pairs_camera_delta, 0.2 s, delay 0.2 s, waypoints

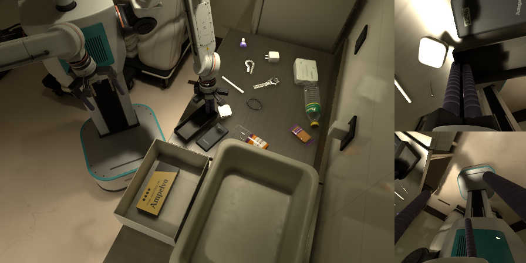R -323 -132 989, 16 48 86, -53 78 -34, 116. L 54 -93 1203, 9 61 79, -70 60 -39, 9. Camera 1001, 0 -54 -84

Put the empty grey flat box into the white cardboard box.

R: position x=+0 y=-1 z=+0 rotation rx=-0.1 ry=+0.0 rz=+0.0 | L: position x=+0 y=-25 z=-38 rotation rx=+0.0 ry=-0.3 rz=-0.5 grip=-9
